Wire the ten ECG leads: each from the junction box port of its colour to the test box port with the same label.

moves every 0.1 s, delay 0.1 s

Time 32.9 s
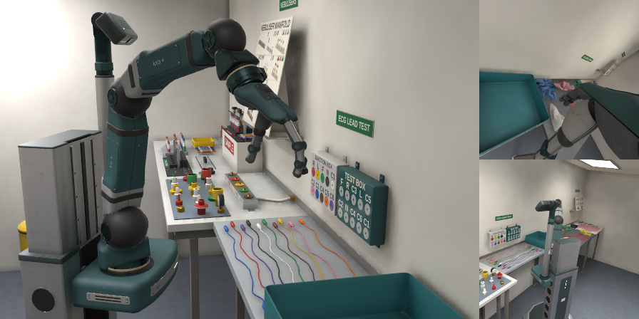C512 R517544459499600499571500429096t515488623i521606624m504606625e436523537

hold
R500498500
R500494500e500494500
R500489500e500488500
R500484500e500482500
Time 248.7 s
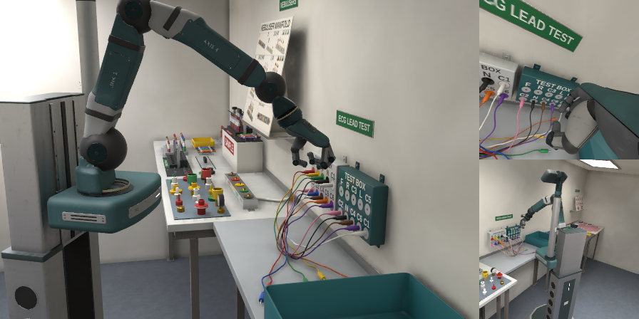C512 R545571552499599515598505478011t517529606i517566608m506543574e439474548

R499508482488488495500
R500511482488488496500
R499514482487488496500
R499517481487488496500
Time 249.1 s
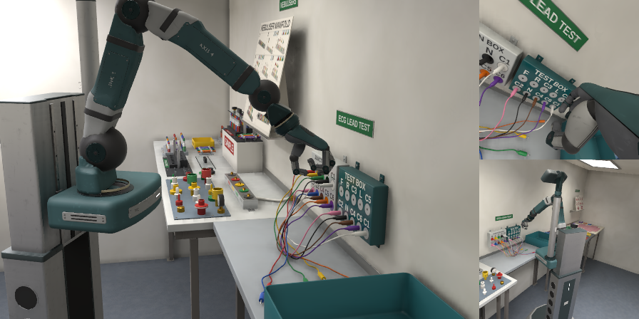C512 R545575544504600498600496497011t517529606i517566608m506543574e441475547

R500520482487489496500
R500524483487489496500
R501528483486489496500
R501532483486489497500
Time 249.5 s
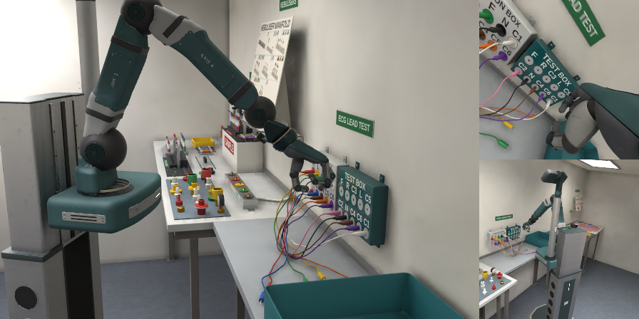C512 R545582537511598482599491513011t517529606i517566608m506543574e444476546

R503535483485489497500
R505540484485489497500
R508545485486490498500
R512548488488491499500
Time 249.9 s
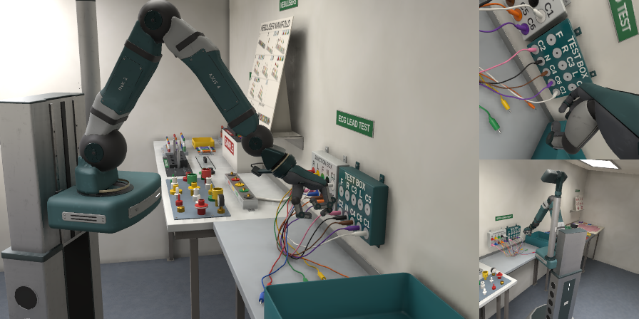C512 R547597530520591464595491531011t517529606i517566608m506543574e456481543

R516549491489491499500
R521547496492492500500
R525545501495494501500
R529539506499496502500i500499500
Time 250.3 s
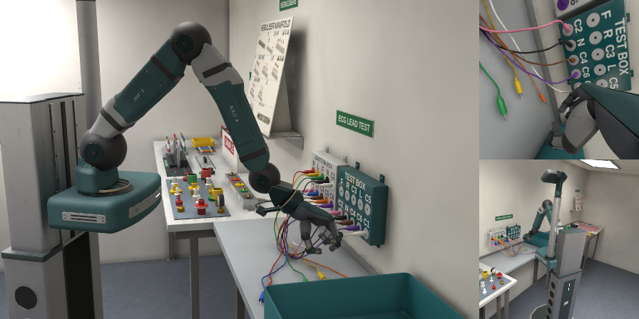C512 R555620525526584453589497545011t517529606i517566608m506543574e478499540

R531532509501498503500
R527522510503500503500
R521514509503501502500
R512506506
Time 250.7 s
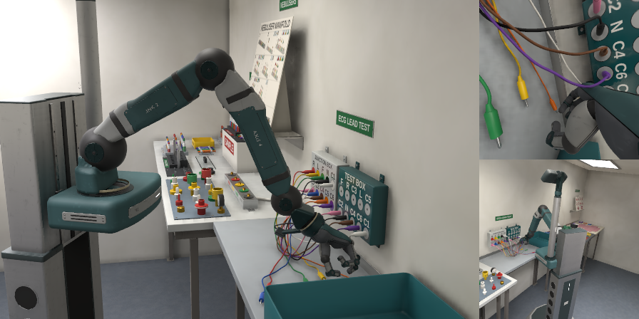C512 R567632529524586455588500547011t517529606i517565608m506543574e486510541

R504502502
hold
hold
R508499502
